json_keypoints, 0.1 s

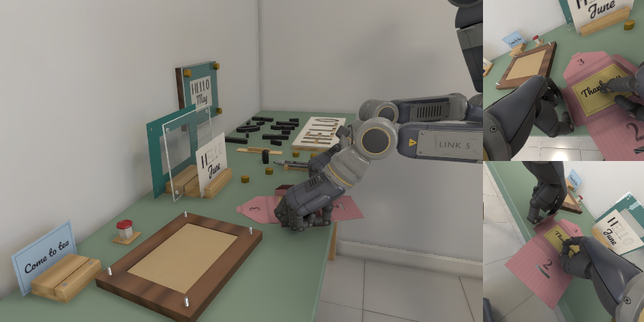R 359 58 823, 9 7 -99, 80 59 11, 0, tips 33 78 95, 29 110 122, 6 40 64, -10 38 58, -22 38 55. L 377 192 824, 5 -17 -98, -93 -36 2, 18, tips 17 -23 106, 17 -70 108, 6 -44 74, -10 -40 66, -22 -39 60. Base. Camera 257 795 1201, 36 -86 -35, -93 -37 -4
{"right": {"points": [347.9, 50.5, 942.2, 351.0, 52.5, 821.9, 367.0, 64.2, 824.2], "thumb": [33.0, 77.8, 94.6], "index": [29.1, 109.8, 121.9], "middle": [5.9, 40.4, 64.1], "ring": [-10.0, 37.9, 58.5], "little": [-22.2, 37.6, 54.5]}, "left": {"points": [371.1, 212.2, 942.5, 359.0, 184.7, 824.8, 394.8, 198.5, 824.1], "thumb": [17.3, -23.4, 106.2], "index": [17.0, -70.0, 108.0], "middle": [6.1, -43.5, 74.3], "ring": [-10.1, -40.1, 66.2], "little": [-21.6, -38.9, 59.7]}, "base": [0.0, 0.0, 0.000]}

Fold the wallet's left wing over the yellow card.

{"right": {"points": [348.2, 52.0, 937.6, 349.0, 51.9, 817.2, 365.0, 63.7, 819.0], "thumb": [33.1, 77.8, 94.6], "index": [29.2, 106.7, 123.2], "middle": [5.9, 40.4, 64.0], "ring": [-10.1, 37.2, 58.7], "little": [-22.0, 37.6, 54.4]}, "left": {"points": [371.3, 212.7, 935.5, 359.1, 187.1, 817.3, 394.8, 200.9, 816.9], "thumb": [17.3, -23.2, 106.2], "index": [16.6, -70.3, 107.6], "middle": [6.6, -43.7, 74.0], "ring": [-10.2, -40.4, 66.1], "little": [-21.3, -39.0, 59.8]}}
